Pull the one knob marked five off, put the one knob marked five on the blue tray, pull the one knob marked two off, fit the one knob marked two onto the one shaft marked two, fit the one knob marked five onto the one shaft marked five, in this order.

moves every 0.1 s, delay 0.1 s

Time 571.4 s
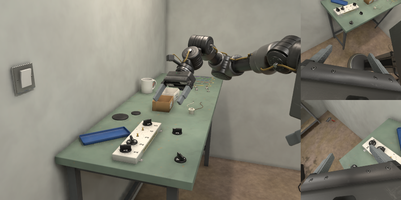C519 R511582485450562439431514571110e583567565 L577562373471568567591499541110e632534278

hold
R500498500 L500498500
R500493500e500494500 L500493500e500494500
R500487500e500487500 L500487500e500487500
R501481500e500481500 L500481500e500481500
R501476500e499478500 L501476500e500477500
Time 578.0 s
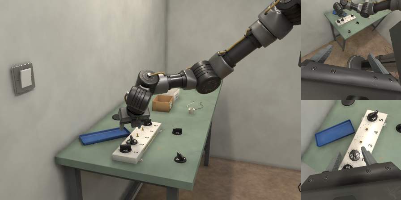C519 R476618503480577561595500531055e548564503 L577522373471568567591499541110e632493278

R503525502
R502523501
R501518500
R500511499
R500507500
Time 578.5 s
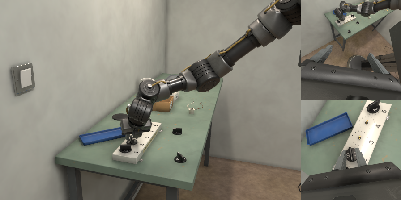C519 R477628503481577561595500530028e548562504 L577522373471568567591499541110e632493278

hold
hold
hold
R501500500500500500472
hold
hold
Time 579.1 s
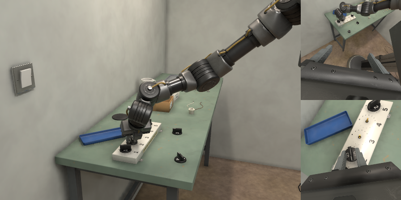C519 R477630503481577561595500530028e547562504 L577522373471568567591499541110e632493278

hold
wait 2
R501500500
hold
hold
R501496500
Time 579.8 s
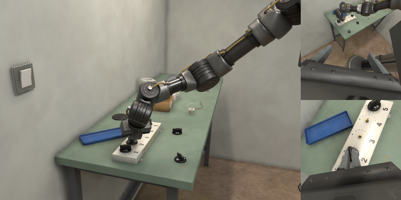C519 R477630503480577561595500530008e547562504 L577522373471568567591499541110e632493278

R501493500
R501487500
R501480500
R500476500501498501500
R499480501500494500500
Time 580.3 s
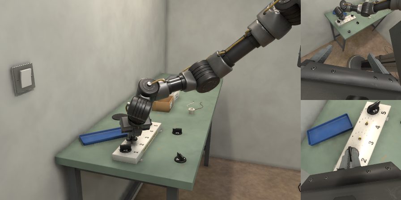C519 R477624503481577561595500530008e548563504 L577522373471568567591499541110e632493278

R494484506500489500500
R489486511500485500500
R484487517500483500500
R482489521500482500500
R479492525500482500500
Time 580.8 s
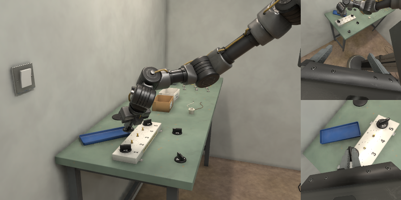C519 R472616508467577555585500552008e550560513 L577522373471568567591499541110e632493278

R478496528500482500500
R476500530499481500500
R475504530499481500500
R475508529499481500500
R478511526499482501500
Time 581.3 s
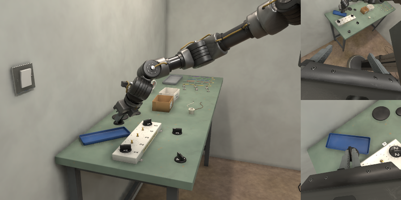C519 R460616523451577541564499577008e548546530 L577522373471568567591499541110e632493278

R481515522499481501500
R484519518500482501500
R489522512500483501500
R493522506500486501500
R497518502500491500500
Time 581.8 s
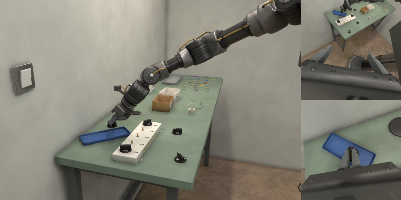C519 R451626533441577523537500593008e548542532 L577522373471568567591499541110e632493278

R499513500500496500500
R500506499
hold
R501500500
hold
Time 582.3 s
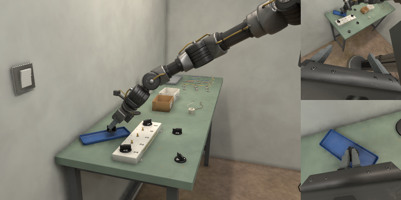C519 R451630533439577520531500595008e547545530 L577522373471568567591499541110e632493278

hold
R500506500
R500512500
R500513499
R500509499500500501500
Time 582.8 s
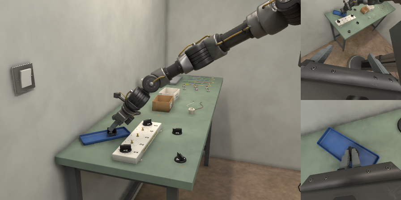C519 R451634533439577520531500595008e547546528 L577522373471568567591499541110e632493278

R500506500
R501504501500500500520
R500502500
hold
hold
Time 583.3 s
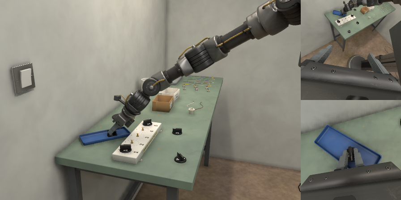C519 R451636533439577520531500595026e547548525 L577522373471568567591499541110e632493278

hold
hold
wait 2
R500490500500500500522
R500481500500499500500
R501476501500496500500
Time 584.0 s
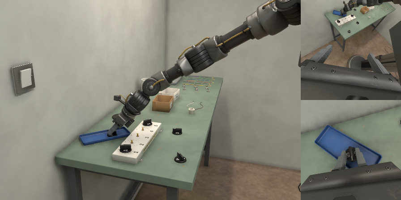C519 R451635533439577520531500595030e547548526 L577522373471568567591499541110e632493278

R504475501500492500500
R510472503500488500500
R516471506500484500500
R524474509499482500500
R530479512499481500500
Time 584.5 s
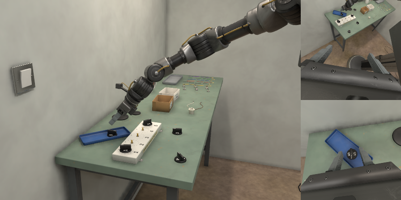C519 R454621534436576510515500599050e552537542 L577522373471568567591499541110e632493278

R535484514500481499500
R538488515500481499500
R539492516499481500500
R539495516499481500500
R538498515500481500500
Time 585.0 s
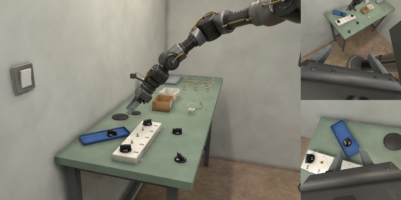C519 R472613541437577489482500598050e562518558 L577522373471568567591499541110e632493278

R535501514500482500500
R531504512500482500500
R525506509500482500500
R516508505500484500500
R509508502499487500500
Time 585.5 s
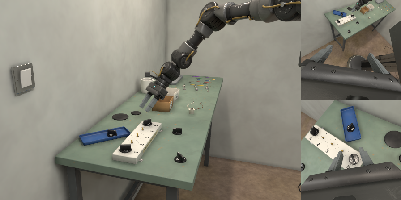C519 R489614548444577469451500587050e566509562 L577522373471568567591499541110e632493278

R504505501499492500500
hold
hold
hold
R500507499500500500478
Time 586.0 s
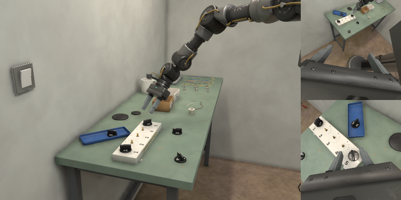C519 R492616549449577461440500580050e567512561 L577522373471568567591499541110e632493278

R499515500500499500500
R499522500
R498524500500499500500
R499523500
R500517500
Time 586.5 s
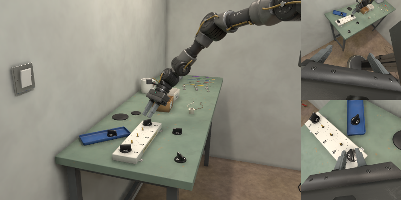C519 R491624549449577461439501580028e567521559 L577522373471568567591499541110e632493278

R501510500
R501506499
R500503500
hold
hold
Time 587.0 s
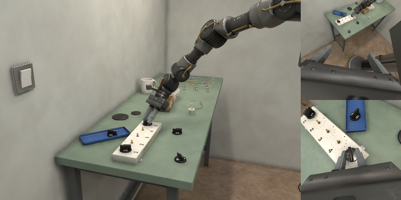C519 R491630549449577461439500579028e567527557 L577522373471568567591499541110e632493278

R500500500501500500472
hold
R501499500500500500500
hold
hold
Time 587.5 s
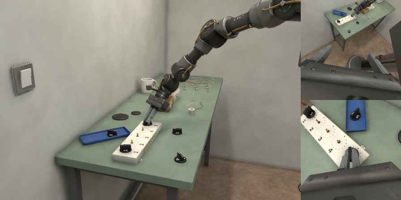C519 R491630548449577461439500579009e567527557 L577522373471568567591499541110e632493278

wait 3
R500496501
R500492501
R500486501
R500480501
R499477501500504501500
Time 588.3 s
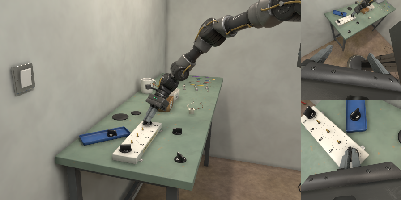C519 R491628549450577461439501579008e567525558 L576522374471568567591499541110e632493278

R499479501501508501500
R499487497500513500500
R496490496499517500500
R494492493499520500500
R495492490500520500500
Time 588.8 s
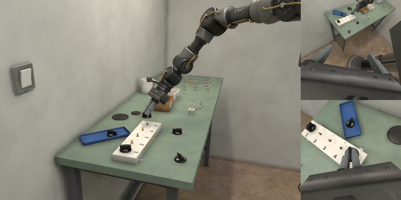C519 R490619548442577472457501590008e567515561 L577522373471568567591499541110e632493278

R495491486501520500500
R494491483500520500500
R493493481500519500500
R492495480500519500500
R491497479500520500500
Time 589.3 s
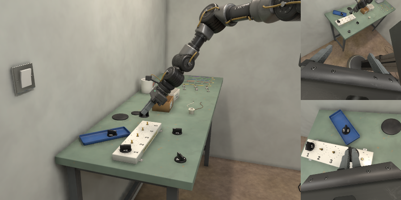C519 R487615539436577495492500600008e566511561 L577522373471568567591499541110e632493278

R491497478500520500500
R492498475500520500500
R493498474501520500500
R492499474501520500500
R492500475500520499500
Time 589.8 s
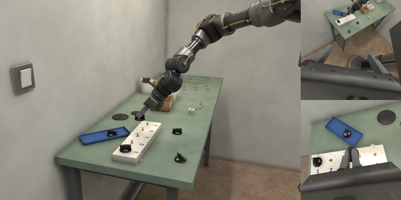C519 R483614527438577518528500596008e562522556 L577522373471568567591499541110e632493278

R492501475500521499500
R492502476500521500500
R493503476500520500500
R494504477501520500500
R495505479501520500500
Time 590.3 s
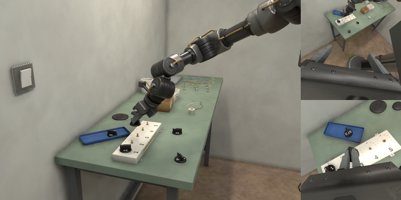C519 R479615515449577538561501580008e555541541 L577522373471568567591499541110e632493278

R496506480500521500500
R497507483500521500500e489530449
R498509485501520499500e494527452
R500510488501520499500e498523458
R502510491500520500500e497514466
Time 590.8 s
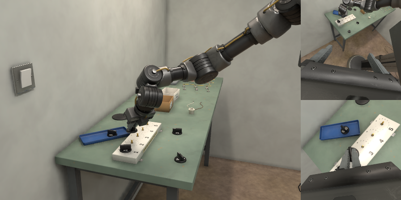C519 R476618505466577554585500553008e548558515 L577522373471568567591499541110e632493278

R503511495500518500500e494506475
R502510498500514500500
R501510499500509500500
R501510500
R501509500
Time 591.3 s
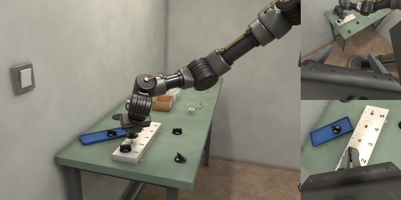C519 R477623503481577561596500530008e546561503 L577522373471568567591499541110e632493278

R501506500
R500503500
hold
hold
hold
hold
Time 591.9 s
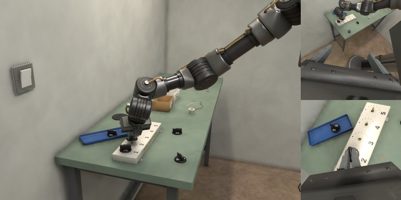C519 R477626503481577561595500530008e545560503 L577522373471568567591499541110e632493278

R500501500
R500503500
R500503500
R500503500
R500504500
R500505500
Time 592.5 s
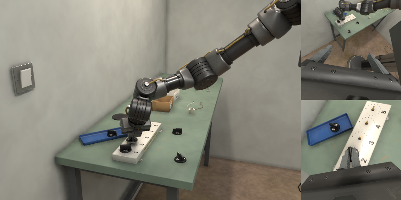C519 R477627503481577561595500530008e545560503 L577522373471568567591499541110e632493278

R500506500
R500507500499500499500
R500508500
R500508500
R500509500
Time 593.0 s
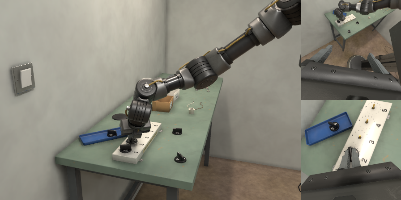C519 R477629503481577561596500529008e544559503 L578521373471568567591499541110e632493278

R500511501
R500513501498500499500
R500512501
hold
R500508500
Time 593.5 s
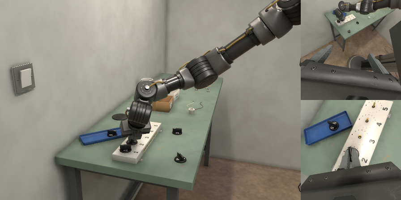C519 R477630503481577561596500529008e544559502 L578521373470568567591499541110e632493278

R500506500
R500503500500499500500
R500501500
R500498500
R500497500500500500500
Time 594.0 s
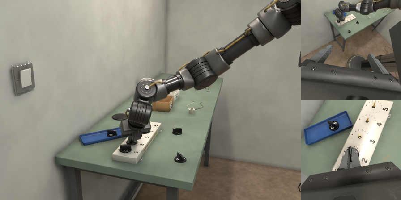C519 R477630503481577561595500530008e545560503 L577522373471568567591499541110e632493278

hold
hold
R500499500
R500500500501500501520
hold
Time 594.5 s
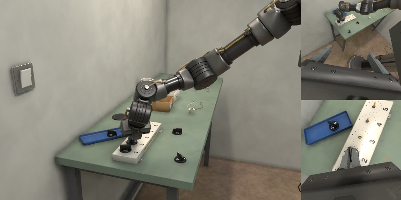C519 R477630503481577561595500530008e545560503 L577521373471568567591499541110e632493278

L500500500
hold
hold
hold
R501499500500500500522
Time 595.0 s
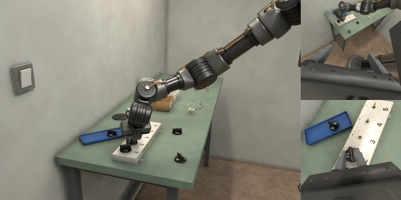C519 R477630503480576562595501530028e545560503 L577521373471568567591499541110e632493278

R501491500
R500483500
R498480501500496500500
R497480503500492500500
R493481509501487500500
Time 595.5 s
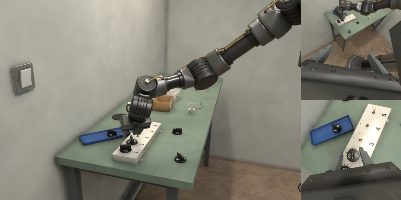C519 R476623504478576561594501534050e546560504 L577521373471568567591499541110e632493278

R487482514501483500500
R483485520501482500500
R480488524500482500500
R477492527500481500500
R476495529500481500500
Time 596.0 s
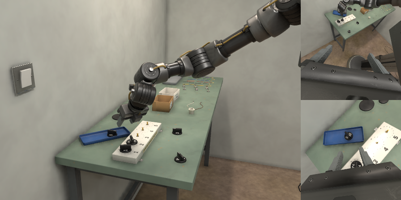C519 R468615513461576552580500560050e546553518 L577521373471568567591499541110e632493278

R476498530500482500500
R476501529500482501500
R477505527500481501500
R478507525500481501500
R482511520500481501500
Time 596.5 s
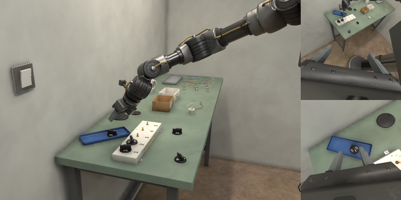C519 R456616527446575537556499583050e546540533 L577521373471568567591499541110e632493278

R486513515500482501500
R491512509500485501500
R495510504500488502500
hold
hold
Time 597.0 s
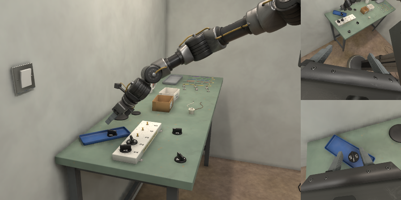C519 R451622533437574522532500595050e548538536 L577521373471568567591499541110e632493278

R500500499
hold
hold
R500507500500500500478
R501515500
R501522501
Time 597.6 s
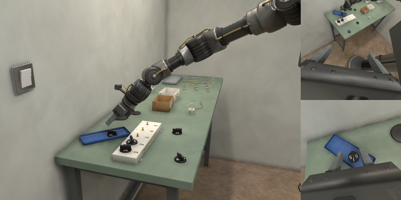C519 R451624533436574521532500595050e548539535 L577521373471568567591499541110e632493278

R500524501
R500522500500500500500
R500517499
R501511500
R501506500
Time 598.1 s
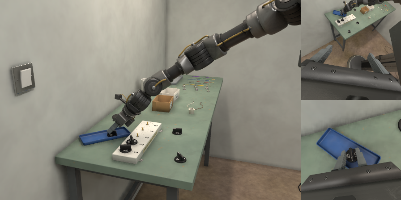C519 R451635533436574521532500595028e547546528 L577521373471568567591499541110e632493278

hold
R500501500
hold
R500500500500500500472
hold
hold
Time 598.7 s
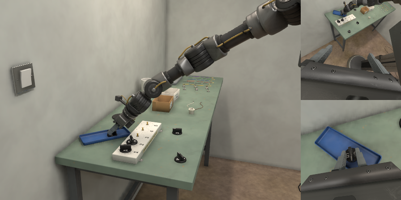C519 R451636533436574521532500595028e547548526 L577521373471568567591499541110e632493278

hold
hold
hold
hold
hold
R500490500
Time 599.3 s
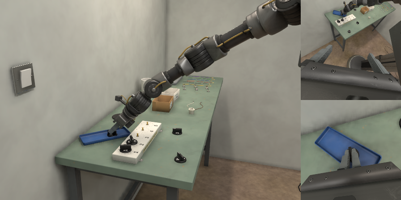C519 R451636533436574521532500595008e547548526 L577521373471568567591499541110e632493278

R500480500
R501474500500498500500
R502474500500495500500
R506477502500489500500
R512480505500484500500
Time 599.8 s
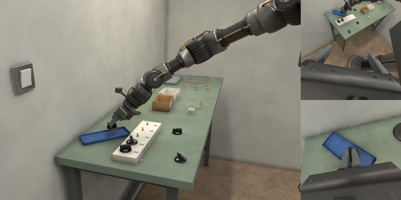C519 R451625533435574518527500596008e548541534 L577521373471568567591499541110e632493278

R521484508499481500500
R529487511499480499500
R535490514499480500500
R539493516500480500500
R541496516500480500500
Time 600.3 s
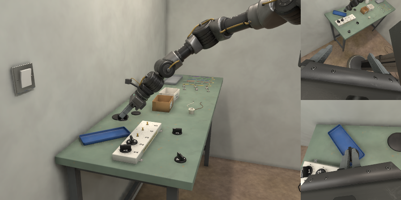C519 R465618539433574496494500600008e557527551 L577521373471568567591499541110e632493278

R541498516500480500500
R540501516499479500500
R537504515499479500500
R532507513500480500500
R525508509500481500500
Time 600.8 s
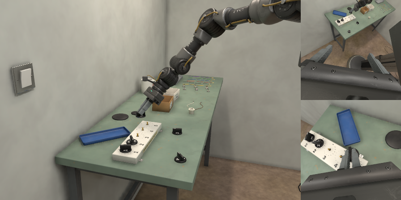C519 R485618547439574472458500591008e565516560 L577521373471568567591499541110e632493278

R517509505500484500500
R509509502500488500500
R504510500500493500500
R501510500
R500508499
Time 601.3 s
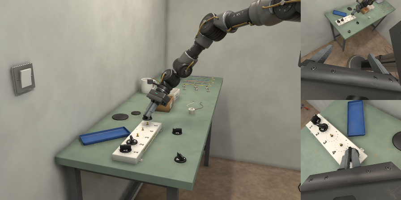C519 R491623549446574459439500580008e566520559 L577521373471568567591499541110e632493278

R499505500500500500500
hold
R500501500
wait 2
R501500500
R501502500
R501503500
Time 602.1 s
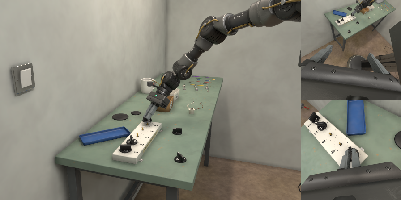C519 R491625549447574459439500580008e566523558 L577521373471568567591499541110e632493278

R500504500
R500504500
R500504499
R501505500
R500507500
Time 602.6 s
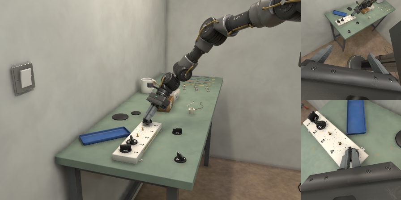C519 R491627549446574459439500580008e566525558 L577521373471568567591499541110e632493278

R500507500501500499500
R500508500
R500508500
R500510500500500499500
R500511500500500498500
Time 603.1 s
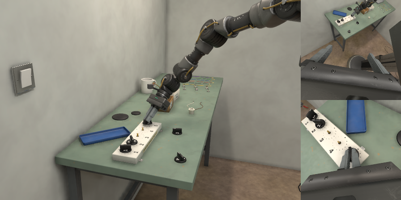C519 R491628548446574460439499579008e566527557 L578521373471568567591499541110e632493278

R500513500
R500513500
R500510500
R500509500
R500506500
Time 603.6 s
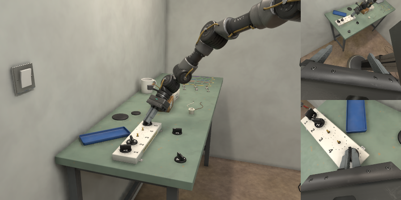C519 R491629548447574459439500579008e566529556 L578521372470568567591499541110e632493278

R500503500500500499500
R500501500500500500500
R500498500
R500497500500500501500
hold
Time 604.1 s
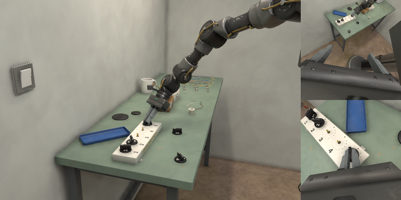C519 R491629548447574459439500579008e566528557 L577522373471568567591499541110e632493278

hold
hold
R500499500
R500500500500500500520
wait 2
R501501500
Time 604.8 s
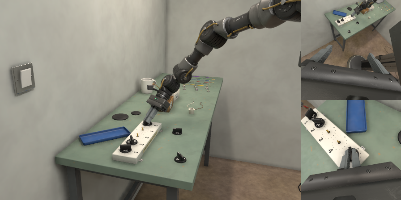C519 R491629548447574459439500579015e566528557 L577521373471568567591499541110e632493278

hold
hold
R501499500500500500540
R501492500500500500540
R501484500500500500538
